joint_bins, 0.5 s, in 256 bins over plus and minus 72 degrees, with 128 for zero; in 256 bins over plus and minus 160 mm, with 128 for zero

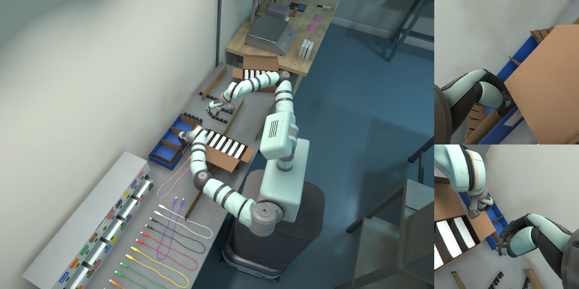R joints 59 99 -36 128 104 -76 65, 447 -299 221, 0 0 -100, 98 17 0, 13, tips 13 26 105, 20 52 105, 6 52 106. L joints 93 2 -77 55 63 -75 93, 583 -175 65, 11 -4 -99, -97 21 -12, 0, tips 13 -33 104, 20 -46 106, 5 -44 106. Torso joints 236. Base. Camera 156 661 1348, 15 -56 -81, -95 -31 3

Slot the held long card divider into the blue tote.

128 128 128 128 128 128 128 43 128 128 128 128 128 128 128 128 128 128 128 128 128 128 128 128 34 128 135 128 128 121 128 128 120 128 128 128 128 128
